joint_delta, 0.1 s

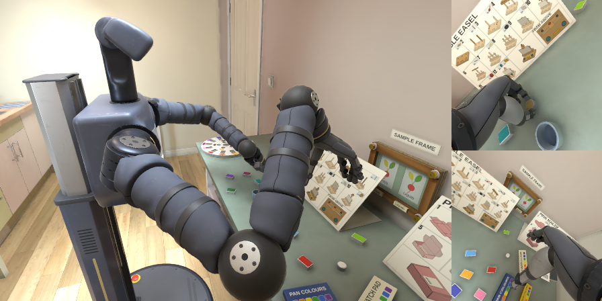R joints 70 58 -41 116 65 -98 44, 521 -283 291, 0 0 -100, 100 0 0, 96, tips 15 -12 123, 21 106 124, 4 106 125, -13 107 122, -28 104 102. L joints 73 33 -96 105 35 -67 78, 550 79 21, 0 0 -100, -99 11 0, 9, tips 15 -29 124, 17 -62 126, 7 -44 71, -10 -40 62, -21 -39 56. Torso joints 572. Base. Camera 158 -736 604, 21 89 -41, 97 -24 -2

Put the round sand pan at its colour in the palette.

R500500500501500500500500 L516523512527520488488491t502486496i502513496m500500498r500500498l501500499 B500500500
